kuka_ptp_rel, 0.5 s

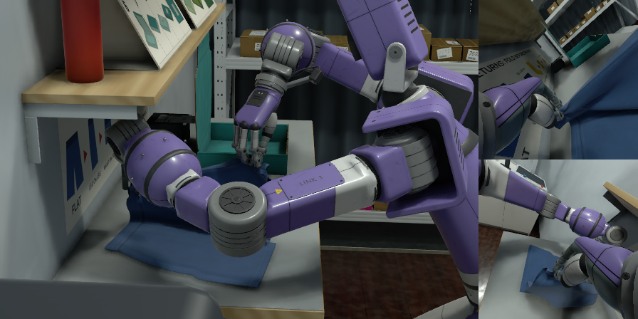R joints 142 23 -80 119 -86 64 -149, 379 99 181, 0 0 -100, 33 95 0, 0, tips 14 47 121, 21 57 125, 2 55 124, -12 52 122. L joints 107 42 -57 82 101 -63 -41, 634 116 97, 18 -21 -96, -32 91 -26, 0, tips 16 -45 122, 23 -59 126, 4 -55 125, -12 -50 122. Torso joints 276. Base. Camera 10 1414 655, 28 -90 -33, -95 -30 1

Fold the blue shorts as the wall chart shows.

R: PTP_REL {A1 -0.21, A2 -2.63, A3 -0.42, A4 -1.31, A5 -1.10, A6 -0.36, A7 0.84}
L: PTP_REL {A1 -0.78, A2 0.77, A3 0.85, A4 -0.51, A5 1.21, A6 -0.37, A7 -1.50}
